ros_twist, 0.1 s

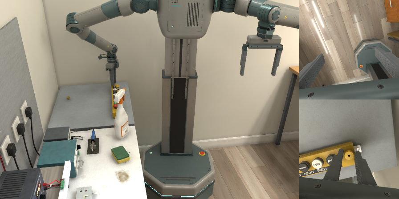R -185 -473 67, 0 0 -100, -97 24 0, 29. L 501 304 443, 0 0 -100, 0 -100 0, 128. Base. Camera 1694 -130 948, -88 -4 -48, -4 100 -1

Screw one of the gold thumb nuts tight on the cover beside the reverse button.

right_twist: {linear: {x: 0.000, y: 0.000, z: 0.000}, angular: {x: 0.00, y: 0.02, z: 0.22}}
right_gripper: {position: 0.029}
left_twist: {linear: {x: 0.000, y: 0.000, z: 0.000}, angular: {x: 0.00, y: 0.00, z: 0.00}}
left_gripper: {position: 0.128}
cmd_vel: {linear: {x: 0.000, y: 0.000}, angular: {z: 0.00}}
